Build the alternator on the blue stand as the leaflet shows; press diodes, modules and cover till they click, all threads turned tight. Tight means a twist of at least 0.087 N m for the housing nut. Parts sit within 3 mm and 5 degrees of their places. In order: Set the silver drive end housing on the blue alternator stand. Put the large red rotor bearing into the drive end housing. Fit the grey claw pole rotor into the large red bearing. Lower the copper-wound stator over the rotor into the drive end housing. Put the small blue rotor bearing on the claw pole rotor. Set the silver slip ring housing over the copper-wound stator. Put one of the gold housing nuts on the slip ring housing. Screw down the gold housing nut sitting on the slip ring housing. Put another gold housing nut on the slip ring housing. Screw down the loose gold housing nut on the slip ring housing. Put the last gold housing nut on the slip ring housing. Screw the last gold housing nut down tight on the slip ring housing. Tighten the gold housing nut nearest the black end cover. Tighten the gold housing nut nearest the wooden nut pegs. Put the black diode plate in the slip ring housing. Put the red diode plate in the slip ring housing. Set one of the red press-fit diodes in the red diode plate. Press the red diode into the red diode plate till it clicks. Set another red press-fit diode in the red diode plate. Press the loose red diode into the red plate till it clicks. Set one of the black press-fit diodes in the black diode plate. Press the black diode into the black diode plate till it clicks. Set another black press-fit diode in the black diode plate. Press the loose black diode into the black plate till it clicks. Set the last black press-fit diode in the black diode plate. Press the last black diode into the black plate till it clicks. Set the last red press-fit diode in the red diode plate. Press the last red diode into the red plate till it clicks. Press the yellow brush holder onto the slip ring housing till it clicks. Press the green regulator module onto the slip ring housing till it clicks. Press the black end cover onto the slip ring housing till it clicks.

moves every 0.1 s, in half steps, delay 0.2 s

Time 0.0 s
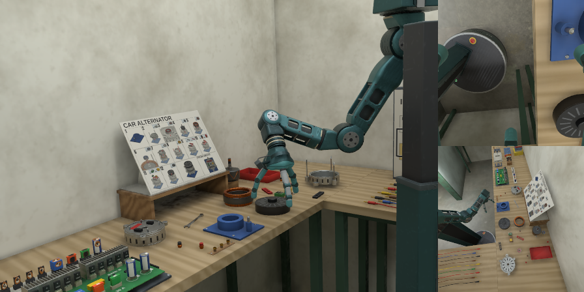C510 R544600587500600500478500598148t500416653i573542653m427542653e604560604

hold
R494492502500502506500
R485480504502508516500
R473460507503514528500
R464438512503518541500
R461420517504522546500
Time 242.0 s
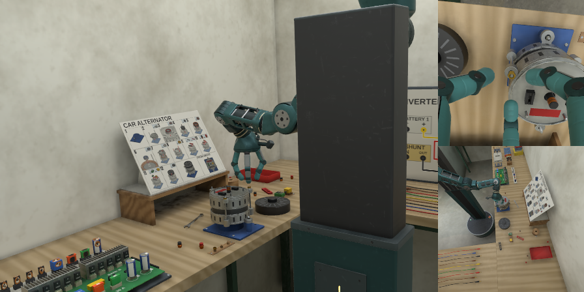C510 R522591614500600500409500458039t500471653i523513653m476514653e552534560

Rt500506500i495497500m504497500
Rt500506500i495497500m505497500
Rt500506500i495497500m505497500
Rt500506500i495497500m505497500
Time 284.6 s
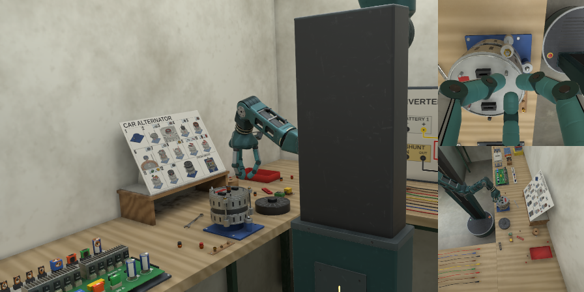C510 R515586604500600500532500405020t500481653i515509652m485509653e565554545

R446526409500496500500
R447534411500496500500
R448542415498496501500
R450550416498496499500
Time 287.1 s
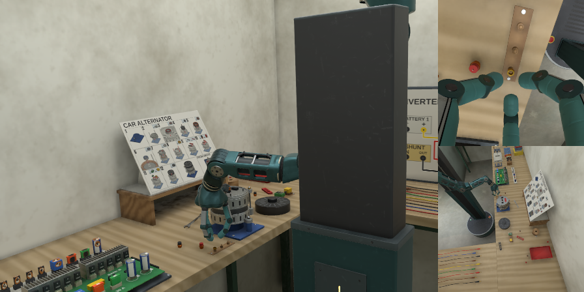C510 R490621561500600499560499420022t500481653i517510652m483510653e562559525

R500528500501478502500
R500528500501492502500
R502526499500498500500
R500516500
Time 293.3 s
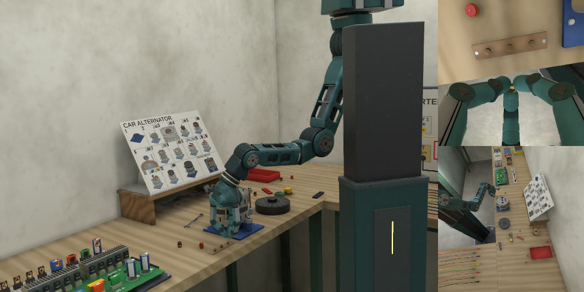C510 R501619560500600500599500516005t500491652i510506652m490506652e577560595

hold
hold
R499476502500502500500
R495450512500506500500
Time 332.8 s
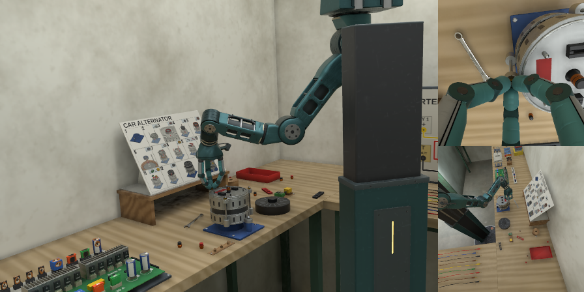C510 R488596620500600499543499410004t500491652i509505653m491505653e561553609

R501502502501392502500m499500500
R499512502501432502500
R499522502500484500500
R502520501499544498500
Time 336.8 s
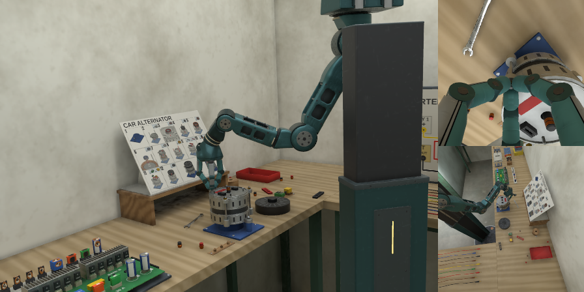C510 R489598620499600500586500450004t500490653i509505652m491505652e568558612

R502512501501620498500
R502510499501620498500
R502506501501604498500
R501496502501524498500i502501502
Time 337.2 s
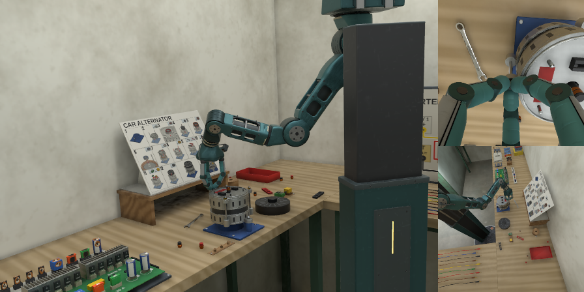C510 R489598620499600499519499402003t500489653i507504651m491505653e557551608

R501488502501436498500i502501502m501499500
R502488501502394499500i502501501m502499499
R504492501502384499500i501500500
R504498501502384499500i500500499m500500499
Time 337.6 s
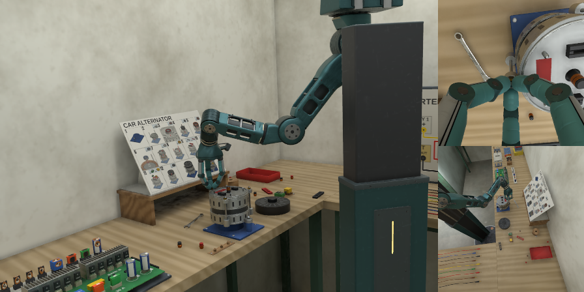C510 R488596620500600499543499410004t500490653i509505653m491505653e560553609

R501502502501392502500
R499512502501432502500
R499522502500484500500m500500501
R502520499499544498500
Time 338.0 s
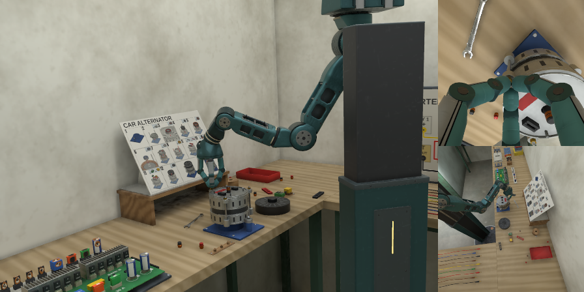C510 R489597620500600500592500461004t500490653i509505652m491505652e568558613

R504512501499592498500
R504512501499614498500
R502512501501620498500
R501510502501620498500
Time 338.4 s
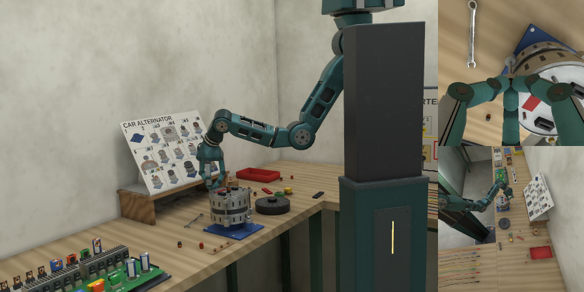C510 R489598620499600499559500419004t500489653i508505652m491505652e563555610

R501506502501604498500i501501502
R502496501501522498500i502501502
R502488501501436498500t500501499
R502488501502394499500i501501501
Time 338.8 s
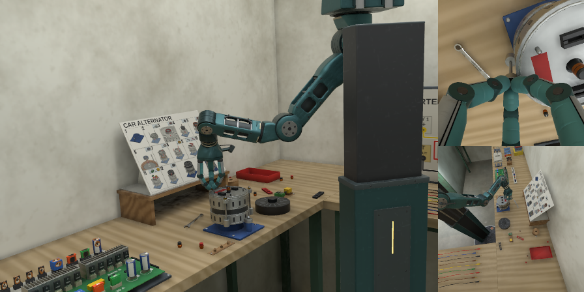C510 R489597620500600499505499400004t500490653i508505652m491505653e555549608

R504492501502386501500
R504498501501384502500
R501498502500392500500t500499501
R499490502500434500500
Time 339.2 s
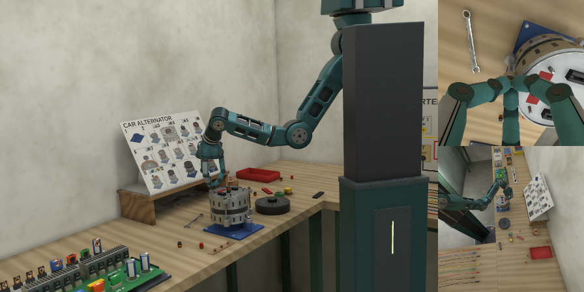C510 R489596620500600499577500437004t500491652i509505653m491505653e566557611

R499480502501476502500i499500499
R500478500
R502480499
R502486499
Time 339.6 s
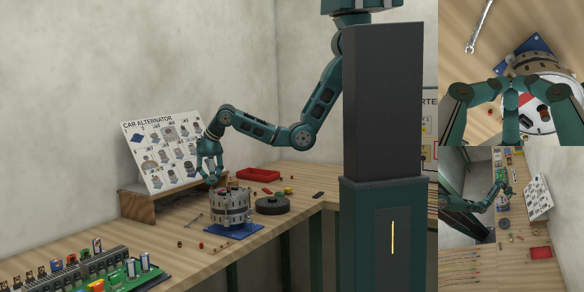C510 R489592620500600500593500462004t500490653i509505652m491505653e568558613

hold
hold
hold
hold
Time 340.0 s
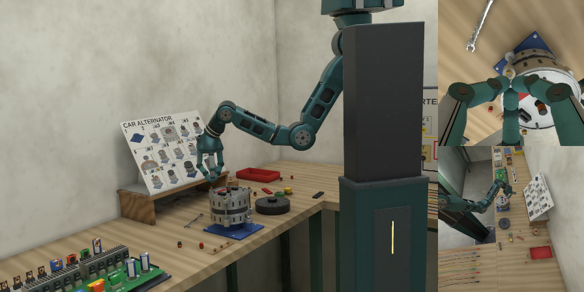C510 R489591620499600500593500462004t500490653i508505652m491505653e567557613

hold
R499498498
hold
hold
hold
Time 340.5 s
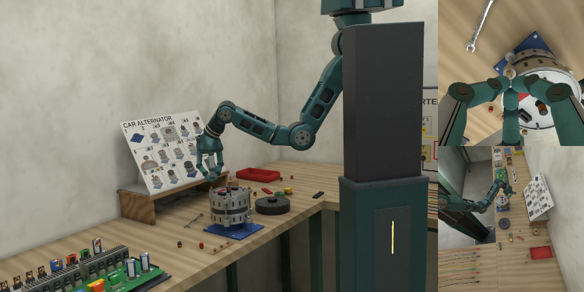C510 R489590620499600500593500462004t500490653i508505652m491505653e567557613

Rt500497501i504502502m497502501
Rt500479506i519511507m481511506
Rt500452506i542524506m458524506
Rt500441501i555532500m444532500
Rt500446494i549528494m451528494
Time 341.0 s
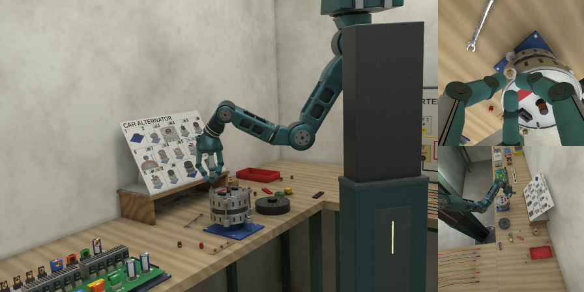C510 R489591620500600500593500462041t500470659i524514658m476514658e567557613

hold
hold
Rt500495498
hold
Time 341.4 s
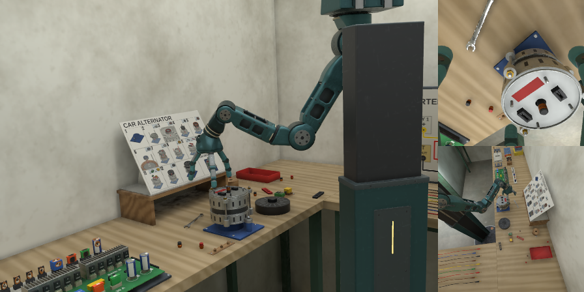C510 R489591620500600500593500462148t500417653i571541653m429541653e567557613

Rt500512500i496498500m504498500
R498502501t500517500i491495500m509495500
R498504501500498500500t500513500i490494500m510494500
R500504500t500507500i491495500m510494500
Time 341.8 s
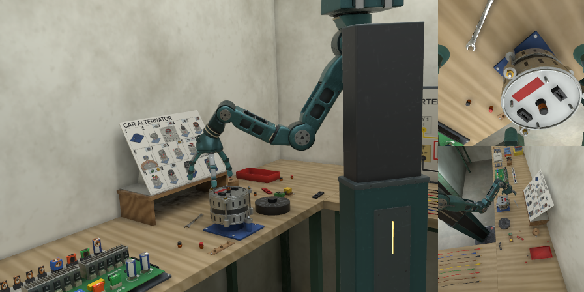C510 R489591620500600500593500462139t500426653i569540653m431540653e567557613

R500506500500498500500t500503500i491495500m510494500
R500506500500498500500t500503500i490494500m510494500
R498508501500496500500t500504500i490494500m510494500
R498508501t500506500i490494500m510494500
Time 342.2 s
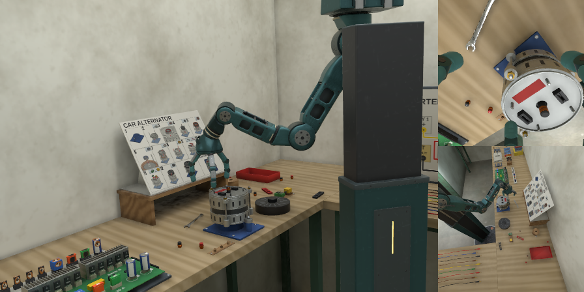C510 R488592620500600500593500464115t500434653i557533653m444532653e567557613

R498508501500496500500t500507500i490494500m510494500
R498510501499496498500t500508500i490494500m510494500
R500510500499496498500t500508500i490494500m510494498
R498508501500496500500t500508500i490494495m510494494
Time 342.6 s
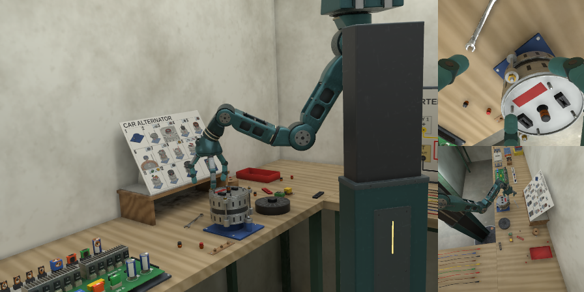C510 R488594620500600500594500466092t500441653i545526653m456526653e567557613

R498510501501496502500t500508500i490494490m510494489
R498508501500496500500t500509500i490494486m511494486
R500508500t500512494i490494488m510494489
R498506499500498500500t500512490i490494493m509495494
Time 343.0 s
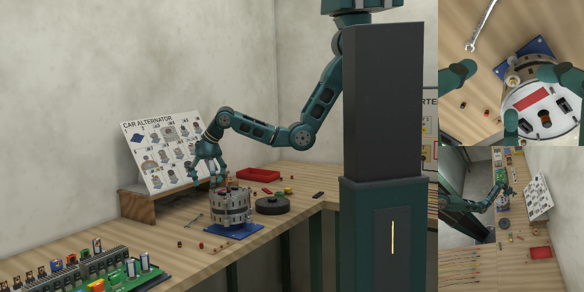C510 R488596620500600500595500469065t500451653i532519644m469518643e567558614

R499506498t500512487i491495497m509495498
R500504500500498500500t500511489i491495499m510494500
R500504500500498500500t500510493i495497500m505497500
Rt500507497i495497500m505497500
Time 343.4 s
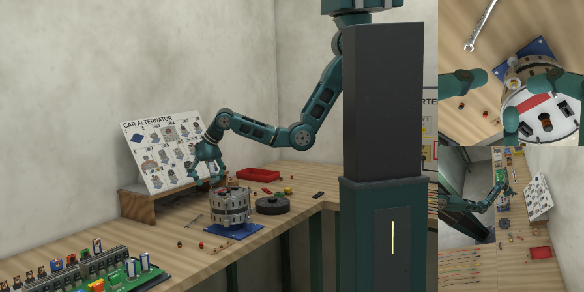C510 R487597620501600500596499471038t500467640i521512637m480512637e567558614

R500502500500498500500t500506499i496498500
Rt500505499
Rt500505499
Rt500506500
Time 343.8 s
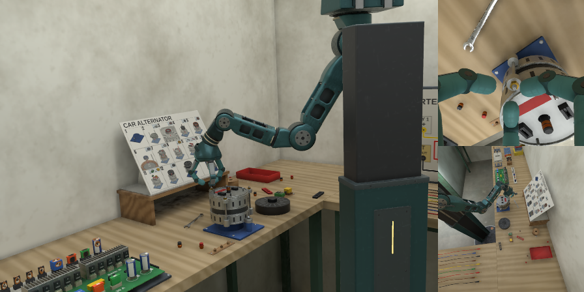C510 R487598620501600500596499472025t500475637i516509637m484509637e568558614

Rt500505500
Rt500502500i499500499m501500499
Rt500502498i495497497m505497497
Rt500500499i499500500m501500500
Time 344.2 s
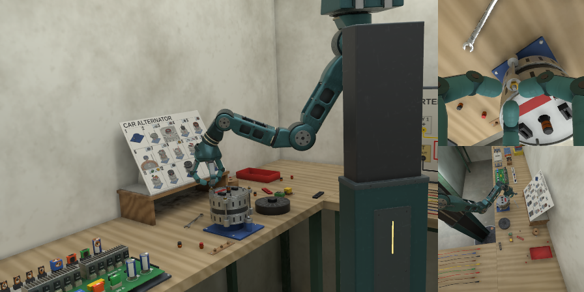C510 R487598620501600500596499472020t500481636i515509637m485509637e568558614

Rt500503499i496498498m504498498
Rt500501501i502501501m498501501
R500502500
R500512500
R500522500
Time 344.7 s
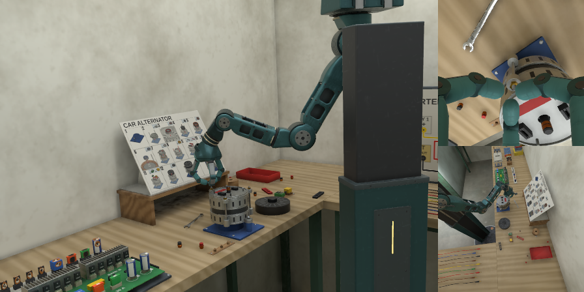C510 R487598620501600500596500472016t500483636i514508636m487508636e568558614

R500524500
R502520499
R502512499
hold
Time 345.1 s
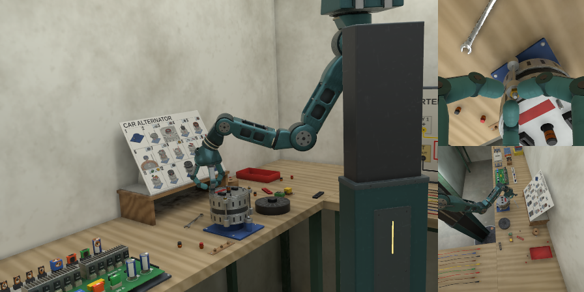C510 R487602620500600500596500472017t500483636i515508636m486508635e568558614

Rm498501502
Rm497502503
Rt500504500i497498500m500500503
Rt500505500i496498500m502499502
Rt500505500
Rt500504500i501500500m502499502
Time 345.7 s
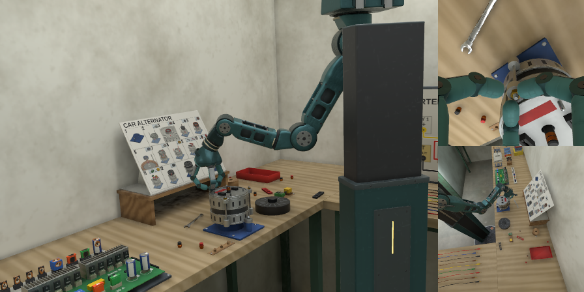C510 R487602620500600499596500472015t500484636i514508636m487507634e568558614

Rt500504500m502499502
Rt500504500m498501502
Rt500504500
Rt500504500
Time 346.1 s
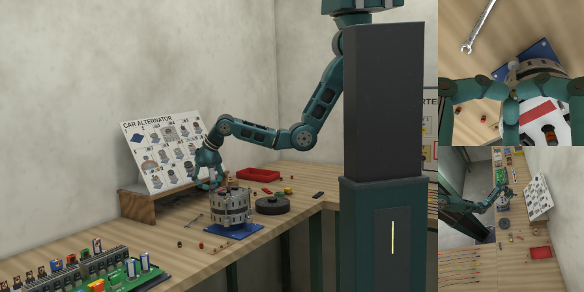C510 R487602620500600499596500472009t500490636i514508636m490506635e568558614

Rt500500499i499499499m500500501
Rt500507494i489493492m510494494
Rt500514486i478488480m520488482
Rt500520481i472484470m527485471
